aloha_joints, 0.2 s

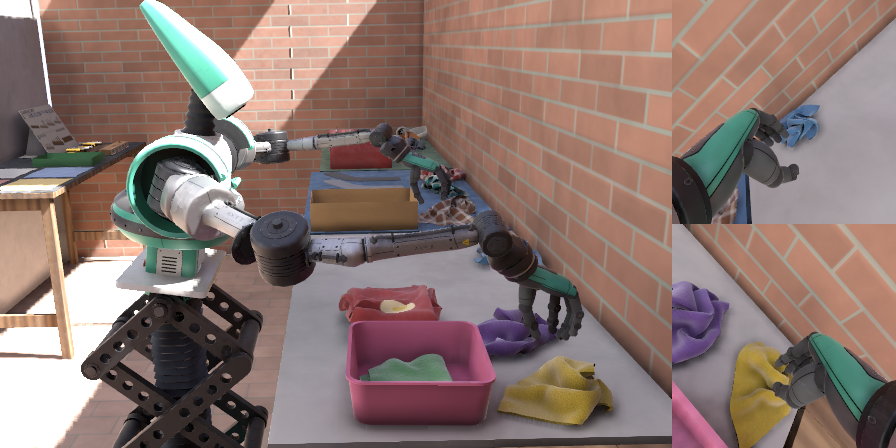R joints 78 47 -55 52 81 -57 -21, 698 -402 123, 8 3 -100, 95 29 8, 23, tips 13 27 123, 24 66 129, 1 65 128, -13 65 123, -29 68 111. L joints 74 71 -59 98 71 -51 17, 611 345 179, 20 -4 -98, -96 18 -20, 45, tips 15 -17 124, 21 -77 125, 4 -77 125, -12 -77 121, -28 -79 110. Torso joints 223. Base. Camera 348 -1437 600, 0 96 -27, 100 0 -2
[1.289, 1.247, -1.029, 1.706, 1.236, -0.891, 0.292, 0.47, 0.015, -0.017, 0.124, 0.021, -0.077, 0.125, 0.004, -0.077, 0.125, -0.012, -0.077, 0.121, -0.028, -0.079, 0.110, 1.369, 0.825, -0.956, 0.905, 1.413, -1.003, -0.368, 0.24, 0.013, 0.027, 0.123, 0.024, 0.066, 0.129, 0.001, 0.065, 0.128, -0.013, 0.065, 0.123, -0.029, 0.068, 0.111, 0.223, 0.000, 0.000, 0.000]

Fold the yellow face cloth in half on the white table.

[1.290, 1.247, -1.030, 1.706, 1.235, -0.891, 0.293, 0.46, 0.015, -0.017, 0.124, 0.021, -0.077, 0.125, 0.004, -0.077, 0.125, -0.012, -0.078, 0.122, -0.028, -0.079, 0.110, 1.378, 0.784, -0.979, 0.892, 1.360, -0.984, -0.298, 0.55, 0.013, 0.012, 0.123, 0.023, 0.081, 0.127, 0.002, 0.080, 0.126, -0.012, 0.077, 0.122, -0.028, 0.080, 0.110, 0.223, 0.000, 0.000, 0.000]
